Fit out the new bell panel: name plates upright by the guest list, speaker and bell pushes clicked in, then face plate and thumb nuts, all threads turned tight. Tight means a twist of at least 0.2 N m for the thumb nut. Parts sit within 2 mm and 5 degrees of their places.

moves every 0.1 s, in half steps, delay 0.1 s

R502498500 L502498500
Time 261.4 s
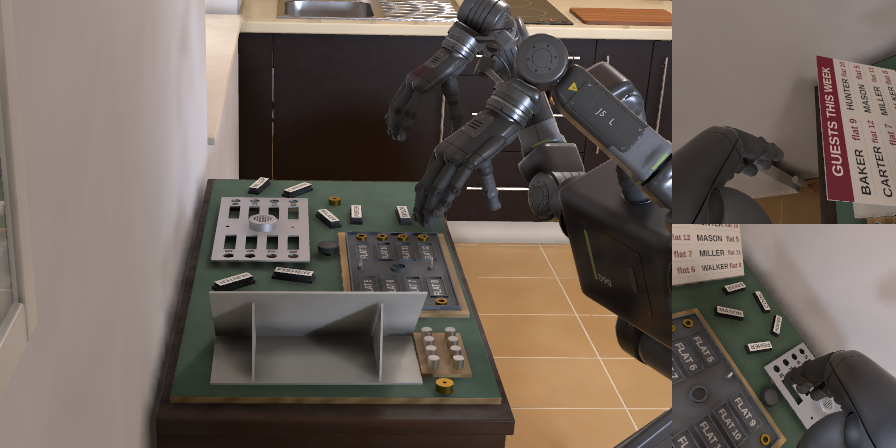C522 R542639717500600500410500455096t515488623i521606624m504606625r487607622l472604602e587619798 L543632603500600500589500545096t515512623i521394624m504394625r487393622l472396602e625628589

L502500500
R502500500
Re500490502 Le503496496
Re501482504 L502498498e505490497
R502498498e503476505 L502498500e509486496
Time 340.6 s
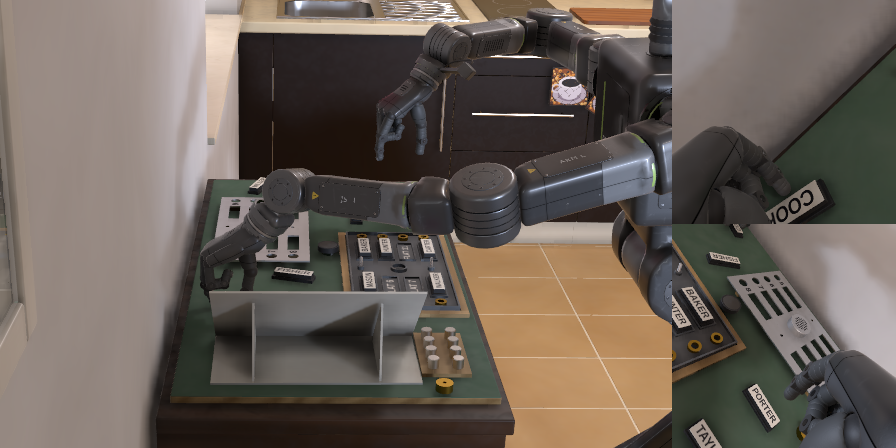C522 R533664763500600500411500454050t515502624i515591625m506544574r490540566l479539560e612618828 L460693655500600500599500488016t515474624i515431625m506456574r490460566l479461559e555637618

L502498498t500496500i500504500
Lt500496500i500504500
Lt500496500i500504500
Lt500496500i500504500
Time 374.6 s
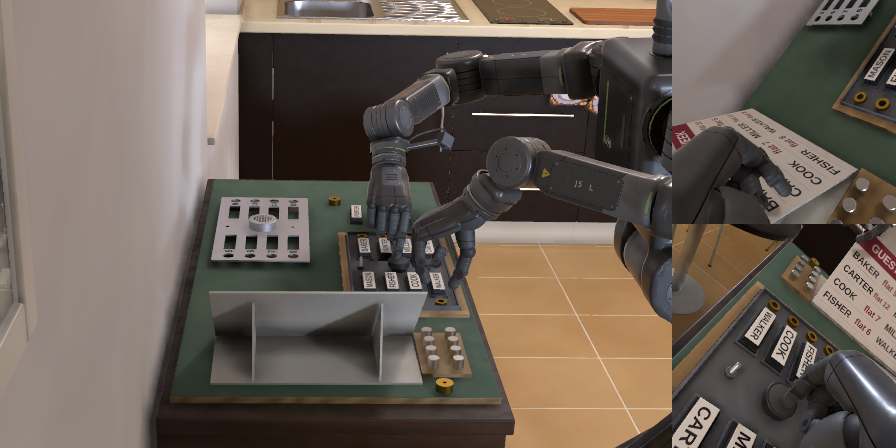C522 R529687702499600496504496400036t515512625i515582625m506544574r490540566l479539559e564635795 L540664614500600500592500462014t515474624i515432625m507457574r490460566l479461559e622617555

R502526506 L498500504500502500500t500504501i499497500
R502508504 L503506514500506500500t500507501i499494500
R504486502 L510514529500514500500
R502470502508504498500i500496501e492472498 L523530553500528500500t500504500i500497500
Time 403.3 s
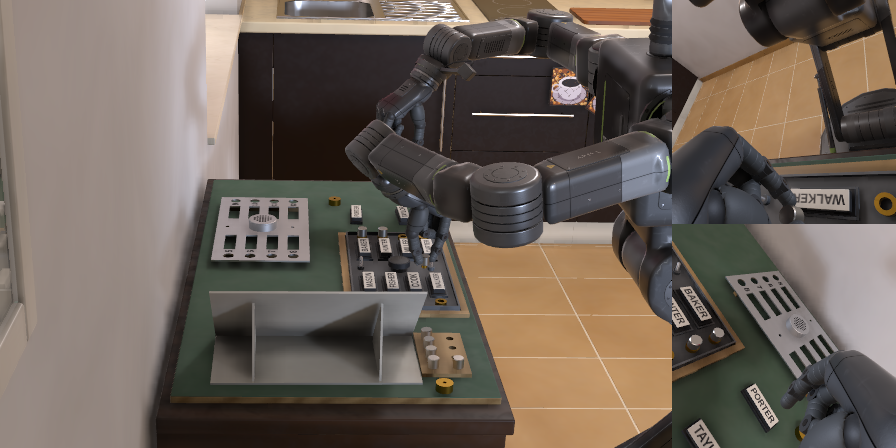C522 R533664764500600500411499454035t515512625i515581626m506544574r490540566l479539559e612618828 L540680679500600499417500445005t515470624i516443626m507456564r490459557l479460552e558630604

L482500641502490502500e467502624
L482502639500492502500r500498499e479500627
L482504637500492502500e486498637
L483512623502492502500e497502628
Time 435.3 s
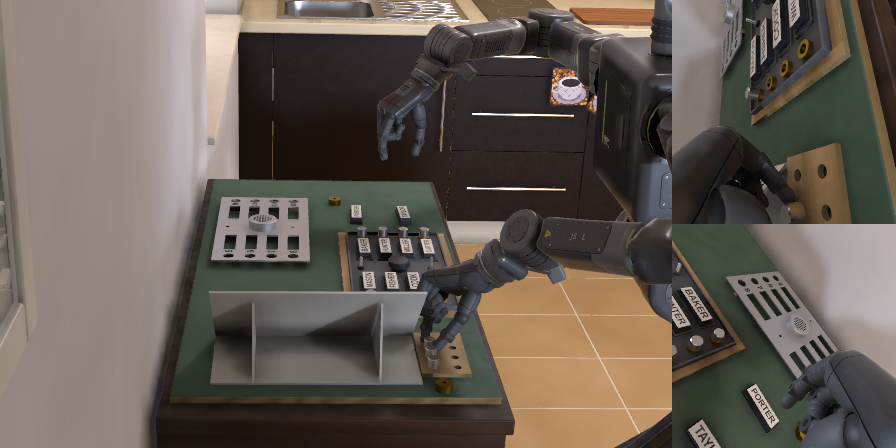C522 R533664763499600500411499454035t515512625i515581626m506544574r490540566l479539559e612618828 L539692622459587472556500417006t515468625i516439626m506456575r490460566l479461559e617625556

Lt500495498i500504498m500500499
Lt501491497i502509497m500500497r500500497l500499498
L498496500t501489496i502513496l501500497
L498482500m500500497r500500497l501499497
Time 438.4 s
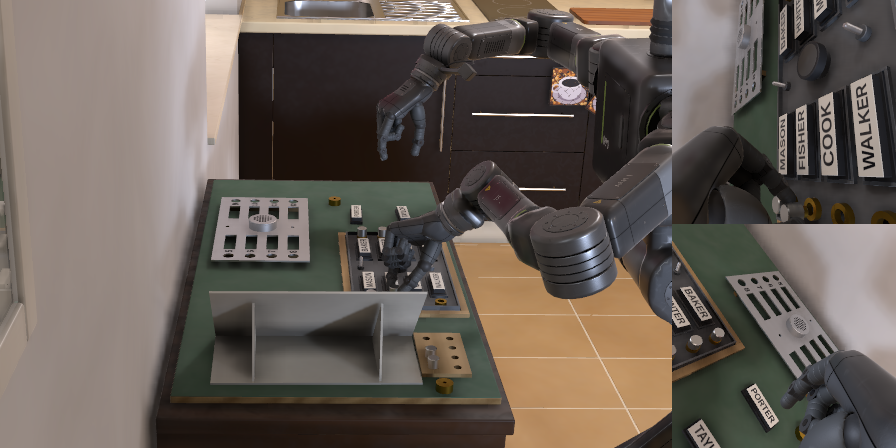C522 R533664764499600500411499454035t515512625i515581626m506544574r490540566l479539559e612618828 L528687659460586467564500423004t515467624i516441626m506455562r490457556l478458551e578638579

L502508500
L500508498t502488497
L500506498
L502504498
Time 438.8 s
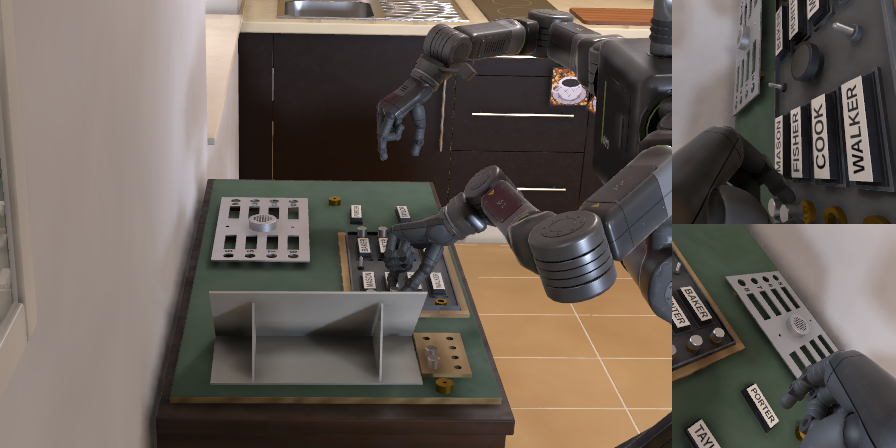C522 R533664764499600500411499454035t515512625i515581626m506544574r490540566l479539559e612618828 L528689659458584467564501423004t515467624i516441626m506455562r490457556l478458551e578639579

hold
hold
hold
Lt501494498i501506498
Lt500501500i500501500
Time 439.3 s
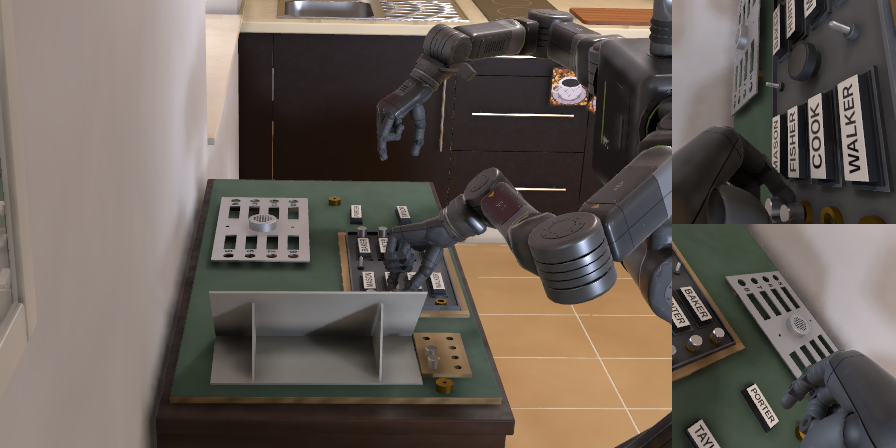C522 R533664764499600500411499454035t515512625i515581626m506544574r490540566l479539559e612618828 L528689659458584467564501423004t515467625i516441626m506455562r490457556l478458551e578639579

Li500499500
Lt500502500i500499500
Lt500502500i500498500
Lt500503500i499497500
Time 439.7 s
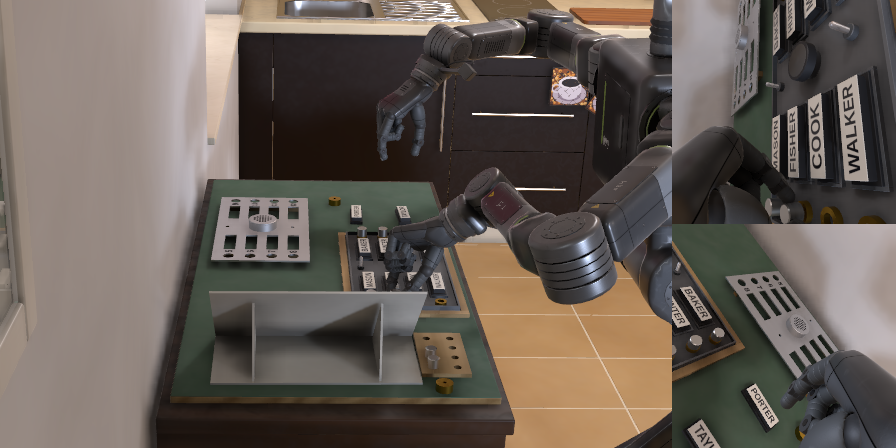C522 R533664764499600500411499454035t515512625i515581626m506544574r490540566l479539559e612618828 L528689659458584467564501423007t515469625i516439626m506455562r490457556l478458551e578639579

Lt500507500i499492500m500501504r500502504l501502502
Lt500511500i499488500l500501503
Lm500501508r500502507l501502506
Lm500500505r500500504l500501504
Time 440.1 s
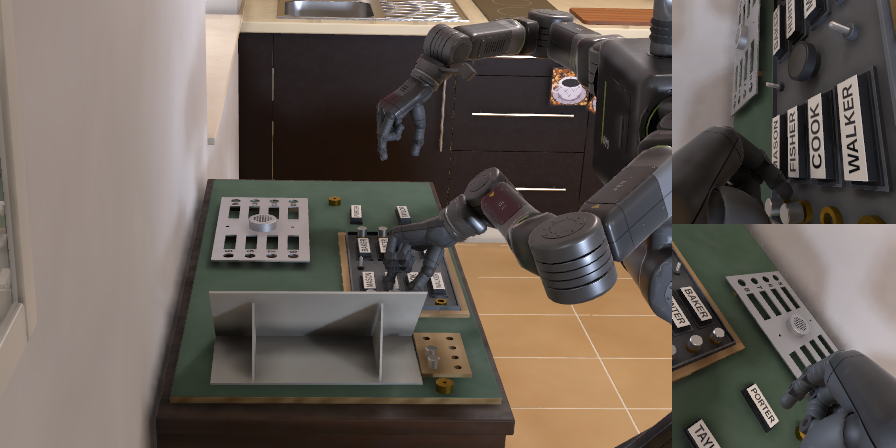C522 R533664764499600500411499454035t515512625i515581626m506544574r490540566l479539559e612618828 L528689659458584467564501423017t515475625i515432626m506456565r490458558l478459553e578639579

Lm500500506r500500503
Lm500500502r500500502l500500502
Lm500500502r500500502
Lm500500502r500500502
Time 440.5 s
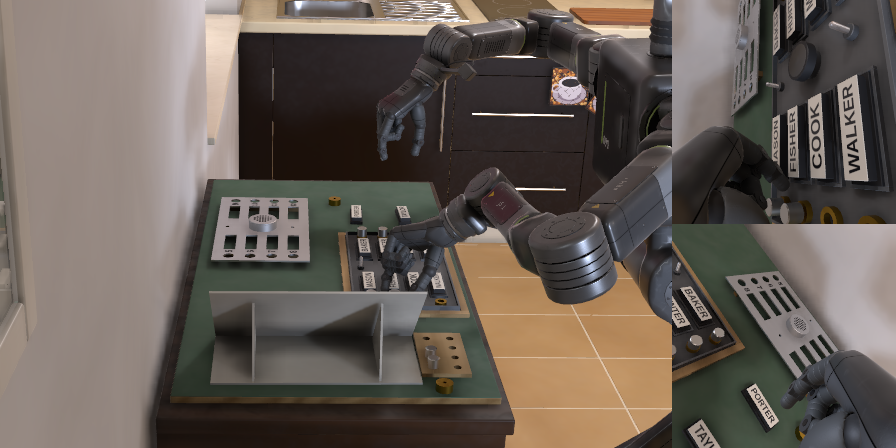C522 R533664764499600500411499454035t515512625i515581626m506544574r490540566l479539559e612618828 L528689659458584467564501423025t515481625i515426626m506456572r490459563l478460557e578639579

Lt500499500r500500502l500500501
hold
L502490496m500500501r500501501l501500501
L502474494
L505470486506500492500
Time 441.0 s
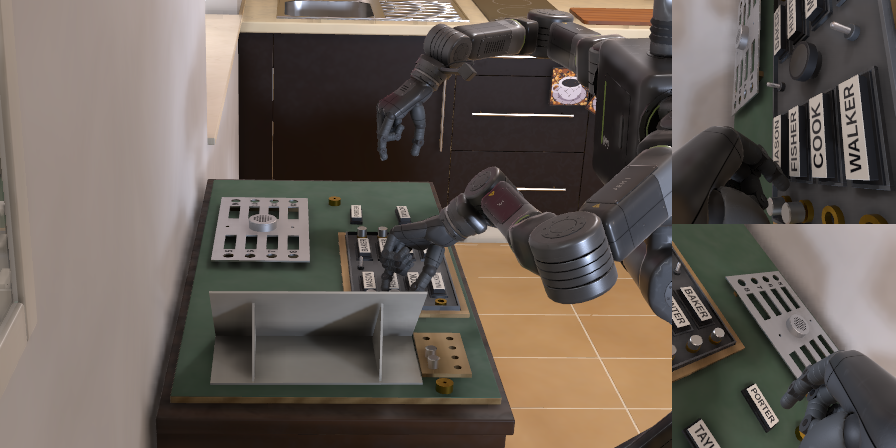C522 R533664764499600500411499454035t515512625i515581626m506544574r490540566l479539559e612618828 L528688659458584467564501423024t515480625i515426626m506456574r490459566l479460559e578639579

L507478480519500475500l500501501
L507488474532500462500
L506490472536500458500
L506494470536500458500
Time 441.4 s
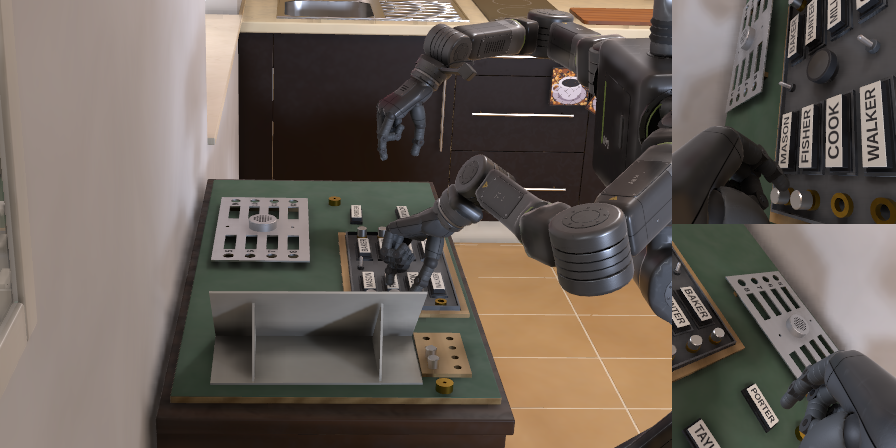C522 R533664764499600500411499454035t515512625i515581626m506544574r490540566l479539559e612618828 L530685656474594479564500423024t515480625i515426626m506456574r490460566l479461560e583634574

L506494472536500458500
L505496478530500466500
L503498488517500481500
L502508496
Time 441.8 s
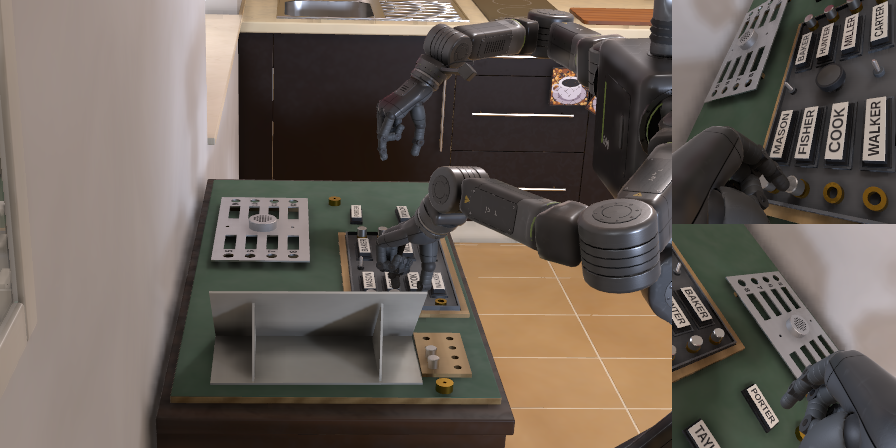C522 R533664763499600500411499454035t515512625i515581626m506544574r490540566l479539559e612618828 L532684652499600500564500423024t515480625i515426626m506456574r490460566l479461560e590630568

L504516500e500500500
L504526498
L504532494
L504538492i500499500
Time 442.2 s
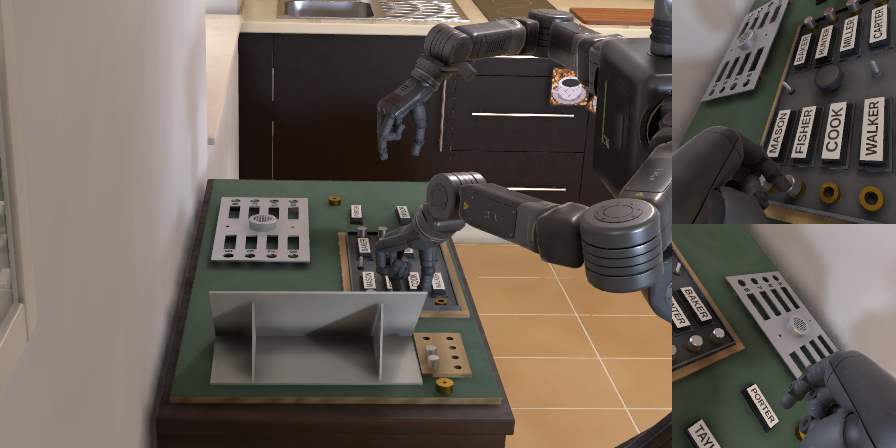C522 R533664764499600500411499454035t515512625i515581626m506544574r490540566l479539559e612618828 L532686652499600501564501423024t515480625i515427626m506456574r490460566l479461560e590630568

Li500497500
hold
Li499496501
Li499495502
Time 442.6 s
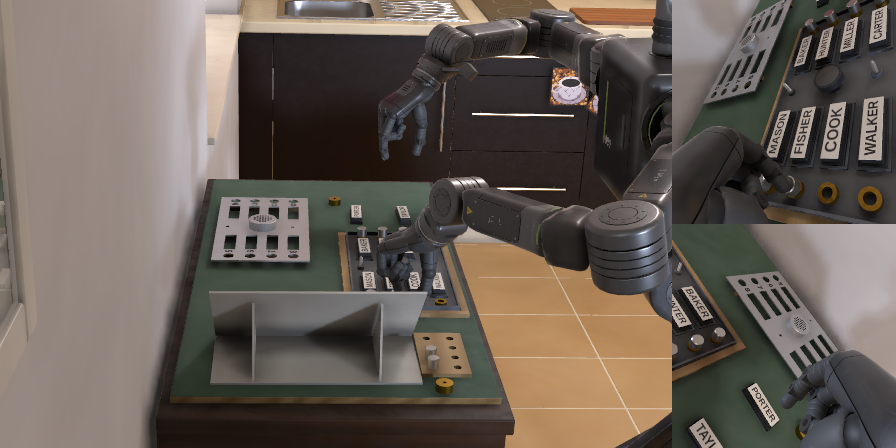C522 R533664764499600500411499454035t515512625i515581626m506544574r490540566l479539559e612618828 L532687652497600503564504423023t515480625i516429624m506456574r490460566l479461560e591631567

L505534490i499494502
L505538490
L505542490i499493503
Li499493503
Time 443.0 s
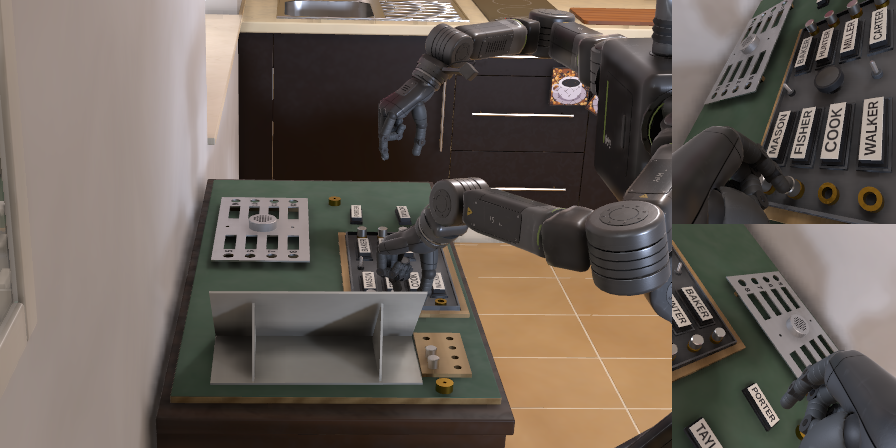C522 R533664764499600500411499454035t515512625i515581626m506544574r490540566l479539559e612618828 L532687652497600504564505423023t515480625i515429624m506456574r490460566l479461560e591631567

Li499492503
Li499491503
Li499491502
Li499491502
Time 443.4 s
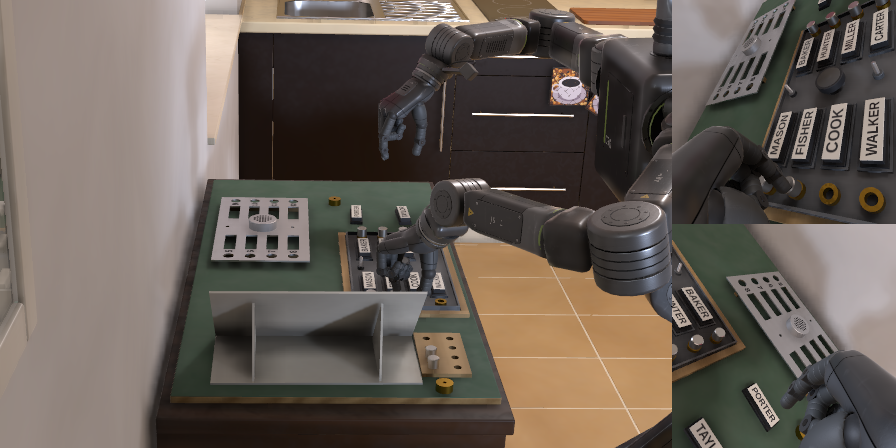C522 R533664764499600500411499454035t515512625i515581626m506544574r490540566l479539559e612618828 L532686652496600504564506423023t515480625i515428625m506456574r490460566l479461560e592631567

L504530492i500490501
L502502496
L504482496493494490500i500490501
L510470499496488492500
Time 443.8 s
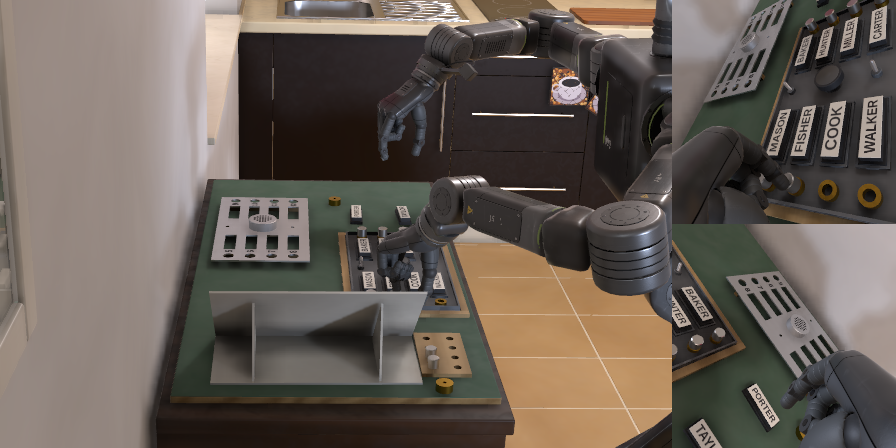C522 R533664763499600500411499454035t515512625i515581626m506544574r490540566l479539559e612618828 L532686651499600502564503423026t515480625i515423626m506456574r490460566l479461560e591631567

L537462488505470490500i500502500
L576468468513448489500i500507499
L607476448519428487500i500507499
L620488433523418487500i500505499
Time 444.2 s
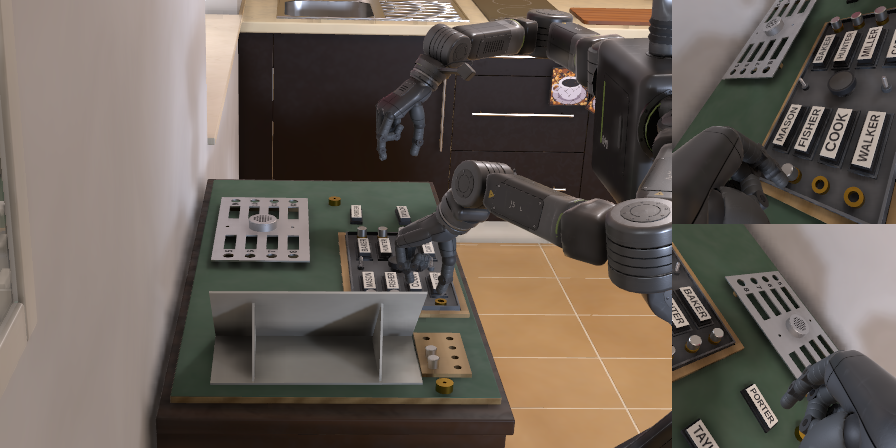C522 R532664764500600500411499454035t515512625i515581626m506544574r490540566l479539559e612618828 L541680648504600508582501442026t515480625i515423626m506456574r490460566l479461560e597628563

L594494437523430489500
L550498463514458493500
L513500489
hold
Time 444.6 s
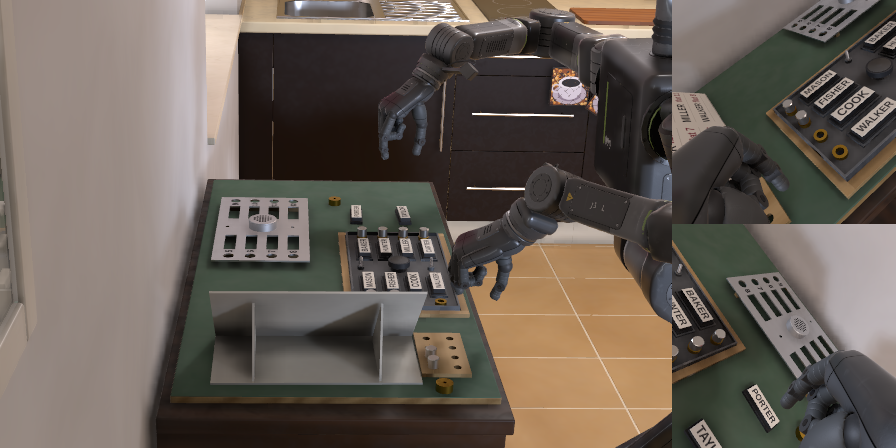C522 R533664763499600500411499454035t515512625i515581626m506544574r490540566l479539559e612618828 L557678638504598522598501478024t515480625i515426626m506456574r490460566l479461560e621623556

hold
hold
hold
L497500488500498500500
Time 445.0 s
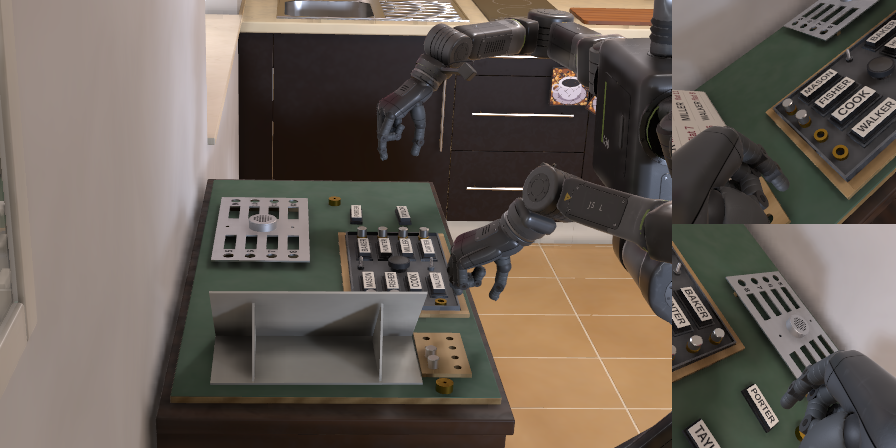C522 R533664763499600500411499454035t515512625i515581626m506544574r490540566l479539559e612618828 L557679638505598521598500478024t515480625i515426626m506456574r490460566l479461560e621623556

L494502472502494500500
L489508445506480498500
L484512423512466499500
L477514407516450499500
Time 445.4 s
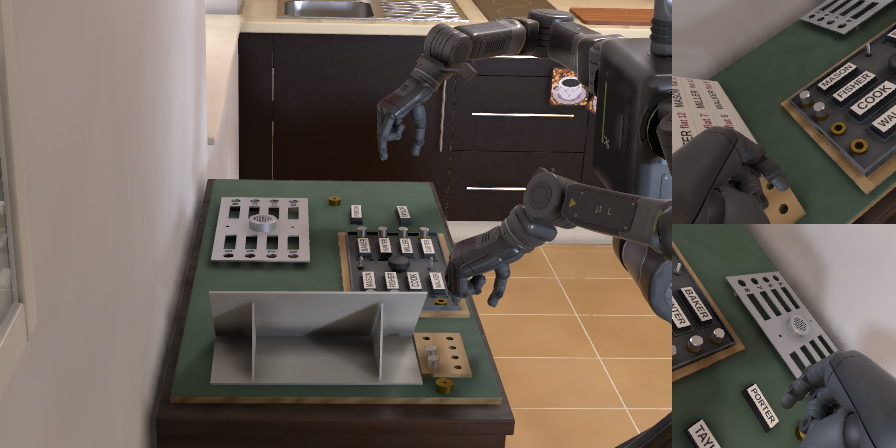C522 R533664763499600500411499454035t515512625i515581626m506544574r490540566l479539559e612618828 L555680631503597524599500486024t515480625i515426626m506456574r490460566l479461560e625621555

L473514402520438501500
L469516410522430503500
L466518424522428507500
L459518442520430509500
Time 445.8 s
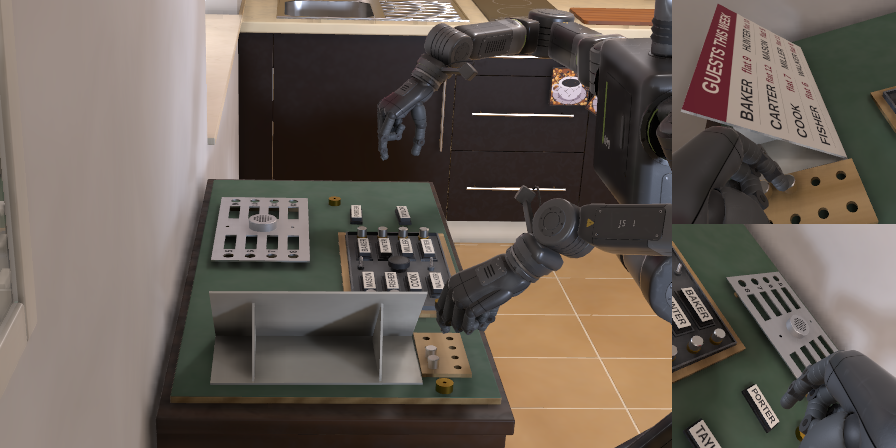C522 R533664763499600500411499454035t515512625i515581626m506544574r490540566l479539559e612618828 L549682613490593536596500528024t515480625i515426626m506456574r490460566l479461560e636616555

L456516456518436509500
L463512476514450509500
L472510490508466506500
L486508499504484504500
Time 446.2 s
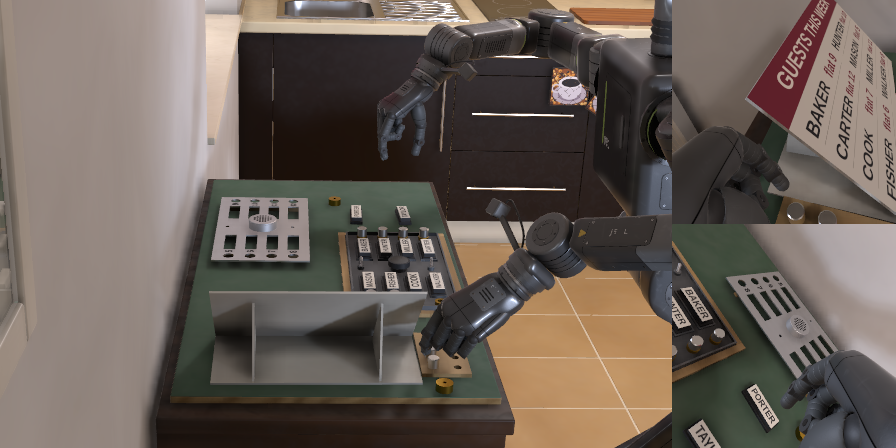C522 R533664763499600500411499454035t515512625i515581626m506544574r490540566l479539559e612618828 L541685606470587538578500563024t515480625i515426626m506456574r490460566l479461560e632619555

L494508500
hold
hold
hold
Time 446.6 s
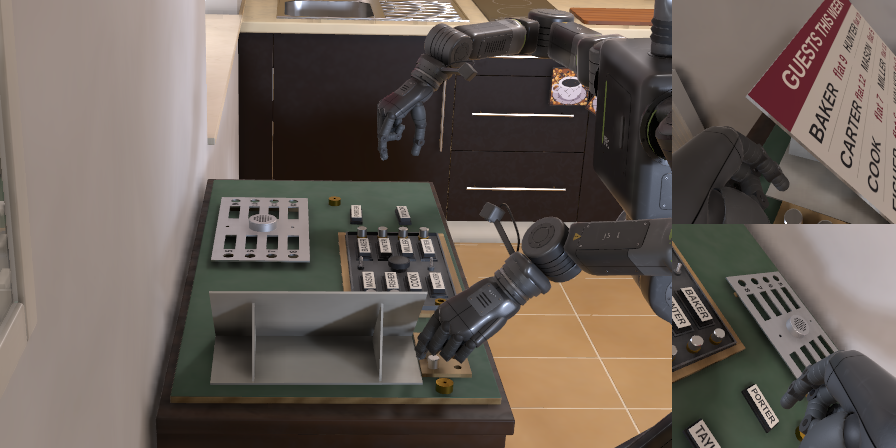C522 R533664763499600500411499454035t515512625i515581626m506544574r490540566l479539559e612618828 L539687606467586538575500566024t515480625i515426626m506456574r490460566l479461560e630620555

hold
hold
L498500502
hold
hold
L500500500
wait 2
L500512500t500494500i500506500
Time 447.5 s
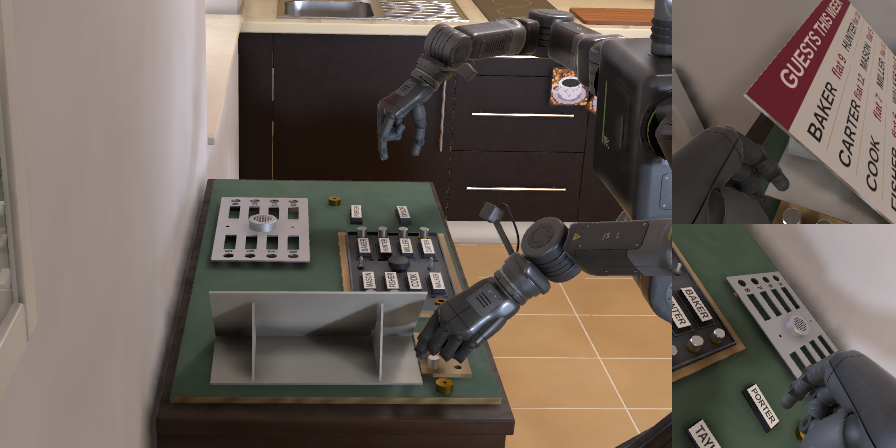C522 R533664763499600500411499454035t515512625i515581626m506544574r490540566l479539559e612618828 L539687606467586538575500566024t515480625i515426626m506456574r490460566l479461560e630620555

L500524500500498500500
L500526500t500494500i500506500
L500518500t500494500i500506500
Lt500494500i500506500
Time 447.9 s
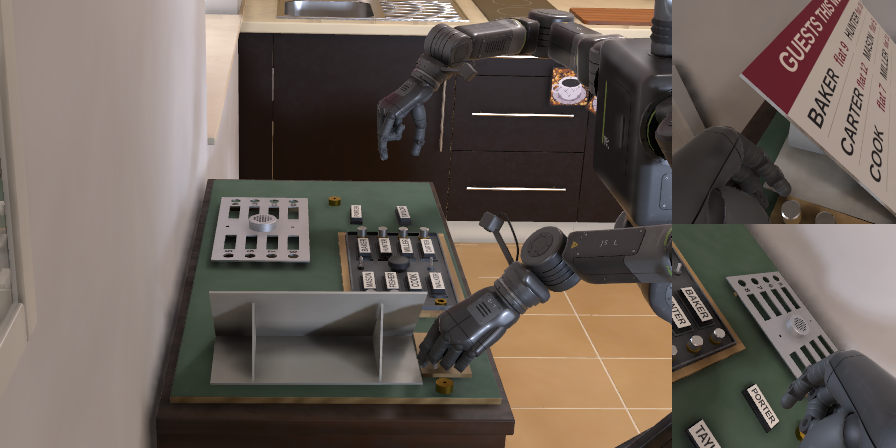C522 R533664763499600500411499454035t515512625i515581626m506544574r490540566l479539559e612618828 L539691606467586537575500566016t515474625i515432626m506456574r490460566l479461560e628622555

Lt500494500i500506500
Lt500495500i500506500
Lt500494500i500506500
Lt500494500
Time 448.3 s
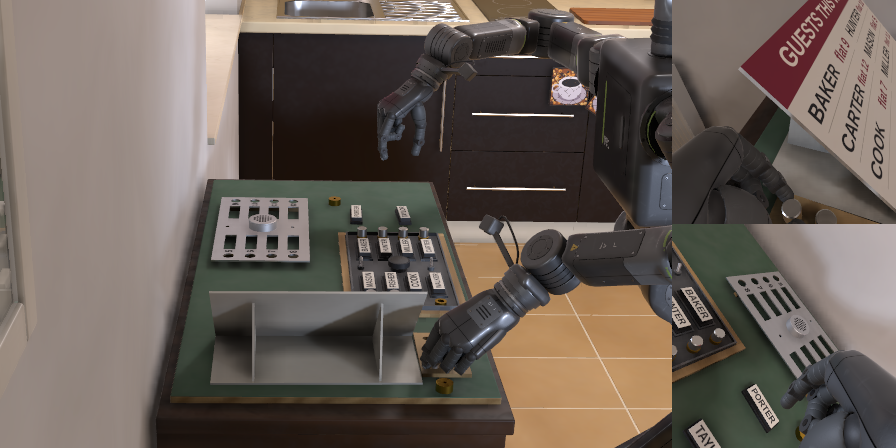C522 R533664763499600500411499454035t515512625i515581626m506544574r490540566l479539559e612618828 L539692606467586537575500567007t515468625i515438626m506456574r490460566l479461560e628622555

Lt501495498i501505498l500500499
Lt501491497i502510497m500500498r500500498l500499498
Lt501488495i502513495m500500497r500500497l501500497
L498500500r500500497l501499497
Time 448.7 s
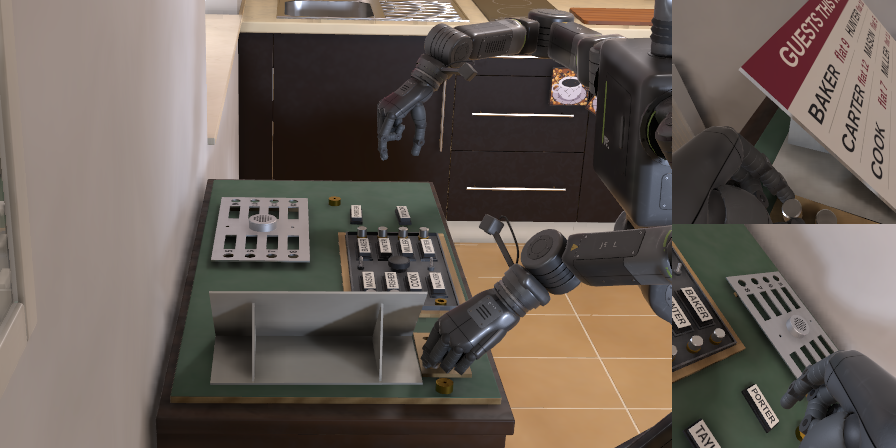C522 R533664763499600500411499454035t515512625i515581626m506544574r490540566l479539559e612618828 L539691606467586537575500567004t515467625i516439626m506456573r490460565l478461559e628622555

L498496500t501487496i502513496m500500497r500500497
L500480502500506500500m500500497r500500497l501499498
L506460508500514500500m500500497r500500497l500500498
L522448539500540498500
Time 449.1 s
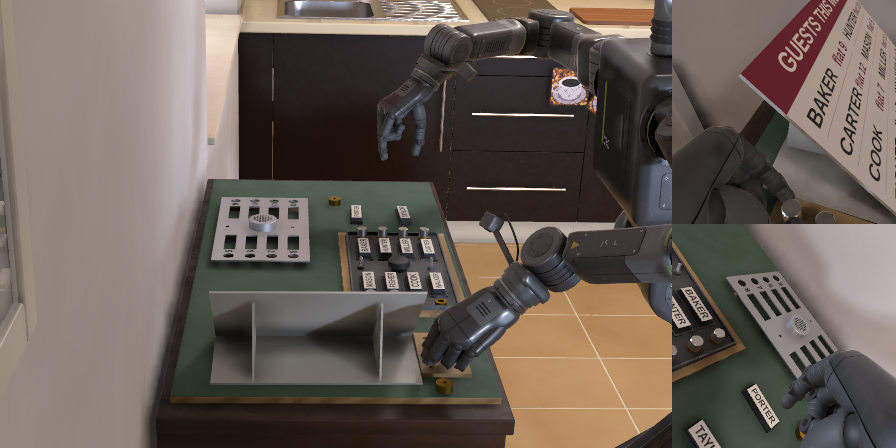C522 R533664763499600500411499454035t515512625i515581626m506544574r490540566l479539559e612618828 L539689606468586538576500565004t514467624i516440626m506456570r490460561l479460555e629621555

L540448576500566498500m500500497r500500497l500500498
L544464611500582500500
L535482630500588502500m500500497r500499498l500499498
L502496640500592500500e416538501
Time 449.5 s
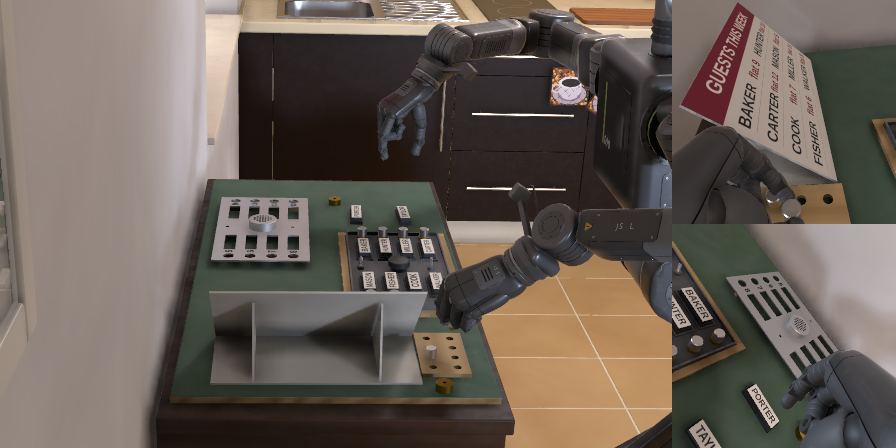C522 R533664763499600500411499454035t515512625i515581626m506544574r490540566l479539559e612618828 L548681622487587548596500526004t514467624i516440626m506456567r490460558l479460553e634617555

L468500640502592500500t503487497m500500497r500499499l500499498e371552513
L435506629500590500500e336550531
L424516614500582500500m500499498r499499499l500499499e331542551
L435522583500566500500e365532553
